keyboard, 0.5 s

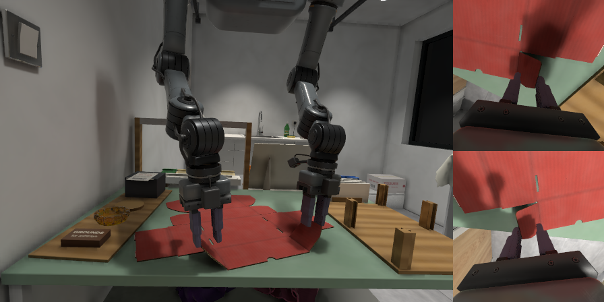R -30 238 462, 7 100 3, 92 -8 38, 33. L 229 238 569, -8 100 -3, 92 9 38, 33. Base. Camera 1100, 1 12 99, 100 -4 0

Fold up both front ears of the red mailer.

R> a28 f30 s11 i3 l6 x1 L> d28 f30 w10 k3 j6 x1
